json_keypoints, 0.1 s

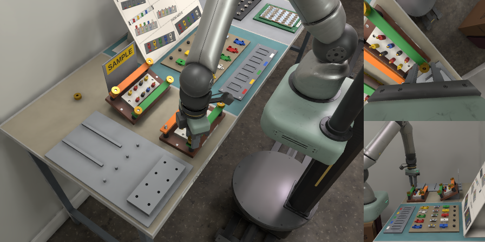R 262 393 70, 0 0 -100, -79 62 0, 34. Base. Camera 18 841 755, 34 -54 -77, -84 -55 2
{"arm": {"points": [261.7, 393.2, 190.0, 282.7, 376.6, 70.0, 240.7, 409.6, 70.0]}, "base": [0.0, 0.0, 0.000]}

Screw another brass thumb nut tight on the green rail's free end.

{"arm": {"points": [261.7, 393.3, 190.6, 270.4, 373.0, 70.6, 253.1, 413.5, 70.6]}, "base": [0.0, 0.2, 0.000]}
